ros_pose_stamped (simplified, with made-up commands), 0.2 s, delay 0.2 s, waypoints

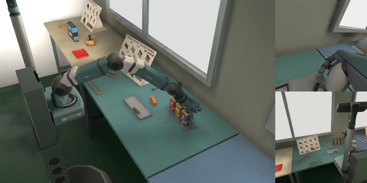R 734 -343 996, 30 23 -92, 55 -84 -3, 2, tips 16 34 107, 19 57 109, 7 45 62. Base. Camera -128 -1201 1994, 39 71 -59, 87 -49 -1
pose: {position: {x: 0.7344, y: -0.3426, z: 0.9961}, orientation: {x: -0.941, y: -0.278, z: -0.181, w: 0.068}}
gripper: {position: 0.0023}
thumb: {thumb_x: 0.0158, thumb_y: 0.0340, thumb_z: 0.1071}
index: {index_x: 0.0192, index_y: 0.0574, index_z: 0.1088}
middle: {middle_x: 0.0066, middle_y: 0.0452, middle_z: 0.0624}
base: {forward: 0.0000, left: 0.0000, turn_left: 0.000}

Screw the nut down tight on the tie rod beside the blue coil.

pose: {position: {x: 0.7340, y: -0.3423, z: 0.9932}, orientation: {x: -0.941, y: -0.282, z: -0.176, w: 0.070}}
gripper: {position: 0.0131}
thumb: {thumb_x: 0.0166, thumb_y: 0.0260, thumb_z: 0.1067}
index: {index_x: 0.0177, index_y: 0.0668, index_z: 0.1078}
middle: {middle_x: 0.0066, middle_y: 0.0442, middle_z: 0.0674}
base: {forward: -0.0001, left: 0.0000, turn_left: 0.000}
